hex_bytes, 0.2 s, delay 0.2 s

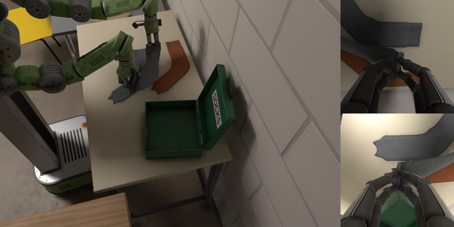R -191 1001 832, 0 100 0, 71 0 71, 0, tips 18 -5 148, 18 10 148, -18 8 148, -18 -7 149. L -99 1002 1115, 0 100 0, -19 0 98, 0, tips 19 7 148, 18 -9 147, -18 -9 148, -18 8 148. Base. Camera 1119, -1 83 56, 100 1 0

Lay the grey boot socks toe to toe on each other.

8C87948F8800800800FFF8008008008008008008008008008008008008D186C8F5800800800FFF800800800800800800800800800800800800800800800
